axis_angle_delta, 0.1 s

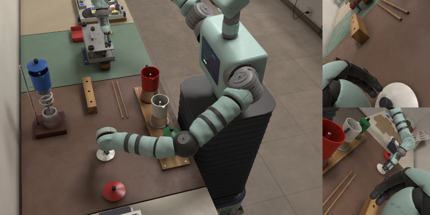R 468 -328 257, 0 0 -100, 8 100 0, 34, tips 13 16 105, 17 62 105, 3 63 106. L 572 118 39, 0 0 -100, -17 98 0, 33, tips 12 -17 104, 18 -62 105, 4 -62 105. Base. Camera 643 1024 1177, -23 -67 -70, -96 28 4

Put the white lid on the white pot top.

right position: 0.0 0.0 0.0; gripper: 3.4; thumb: 0.0 0.0 0.0; index: 0.0 0.0 0.0; middle: 0.0 0.0 0.0
left position: 0.0 0.0 -0.6; rotation: 0.66 -0.71 0.26 0.1; gripper: 3.3; thumb: 0.0 0.0 0.0; index: 0.0 0.1 0.0; middle: 0.0 0.0 0.0
base: 0.0 0.0 0.0
